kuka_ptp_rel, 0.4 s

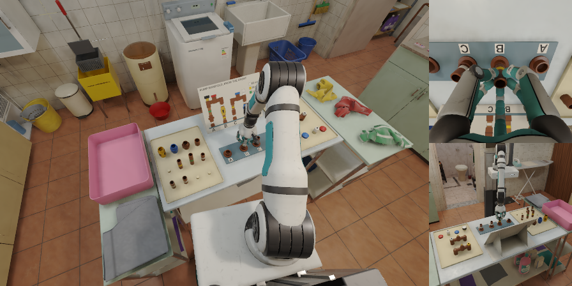R joints 14 56 95 0 29 -61, 591 -134 91, 0 0 -100, 69 73 0, 22, tips 0 -19 147, 18 -6 147, 11 15 148, -12 15 147, -19 -6 147. Torso joints 863. Base. Camera 14 171 978, 56 -12 -82, -20 -98 0

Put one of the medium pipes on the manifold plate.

PTP_REL {A1 0.09, A2 -1.67, A3 0.93, A4 0.01, A5 0.73, A6 -0.10}
GRIP(34.5)
SET_thumb({thumb_x 0.0, thumb_y -8.3, thumb_z -0.5})
SET_index({index_x 8.2, index_y -3.3, index_z -0.6})
SET_middle({middle_x 6.0, middle_y 7.0, middle_z -0.9})
SET_ring({ring_x -4.5, ring_y 7.5, ring_z -0.6})
SET_little({little_x -7.9, little_y -2.7, little_z -0.7})
